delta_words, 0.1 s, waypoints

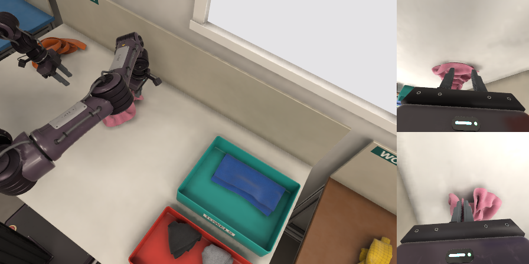R -149 943 798, -9 100 4, -40 1 -92, 4. L -448 929 838, 50 87 2, -4 0 100, 40. Base. Camera 1872, 10 83 55, 99 -12 0

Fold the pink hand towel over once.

R left 24 up 35 near 9 tipaway 1 cw 4 tipleft 4 open 2 L right 0 B499500500
